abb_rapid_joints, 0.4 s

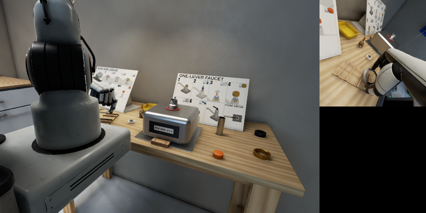R joints -48 24 116 -57 78 122, 450 252 895, 0 -3 -100, 28 -96 3, 42, tips 21 21 177, 21 104 178, 9 64 92, -14 59 81, -31 59 74. Torso joints 553. Base. Camera -200 -336 1181, 88 36 -29, 39 -92 5
MoveAbsJ [-47.7,24.0,115.8,-56.8,77.7,121.6], vmax, fine, tool0;
g_MoveTo 41.9;
Set_thumb [21.4,20.8,176.8];
Set_index [21.0,104.4,177.7];
Set_middle [9.2,63.5,91.8];
Set_ring [-14.1,59.5,81.5];
Set_little [-31.0,59.1,74.0];
Set_torso [553.1];
Set_base [0.0,0.0,0.0];

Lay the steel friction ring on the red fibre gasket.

MoveAbsJ [-42.1,13.9,121.0,-59.3,79.7,114.1], vmax, fine, tool0;
g_MoveTo 26.4;
Set_thumb [21.6,27.2,176.0];
Set_index [21.6,97.7,176.8];
Set_middle [9.2,62.7,92.3];
Set_ring [-14.2,59.7,81.1];
Set_little [-30.5,59.1,74.0];
Set_base [-0.1,-0.2,0.0];
